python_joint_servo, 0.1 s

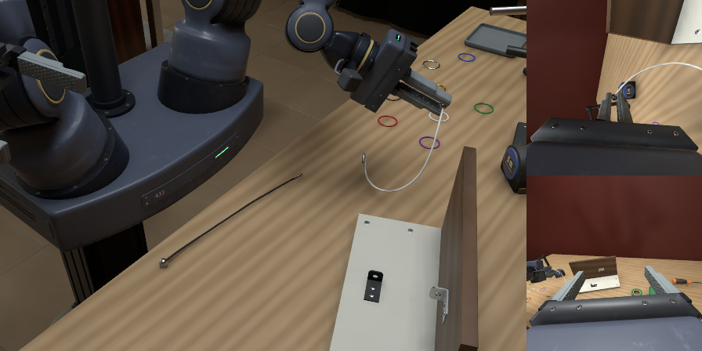R joints 51 -38 -23 148 65 75 53, 265 -275 1132, 94 33 -14, 33 -94 -2, 110. L joints 2 29 15 141 45 -72 58, 457 242 967, 83 37 -41, -38 -17 -91, 9. Torso joints 501. Camera 726 -500 1439, -49 60 -64, 77 63 0
right.servo_j([0.886, -0.667, -0.408, 2.576, 1.140, 1.316, 0.926])
right.gripper.move(0.110)
left.servo_j([0.034, 0.504, 0.261, 2.468, 0.785, -1.261, 1.017])
left.gripper.move(0.009)
torso.move(0.501)

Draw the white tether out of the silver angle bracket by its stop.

left.servo_j([0.119, 0.554, 0.220, 2.498, 0.696, -1.198, 1.069])
left.gripper.move(0.000)
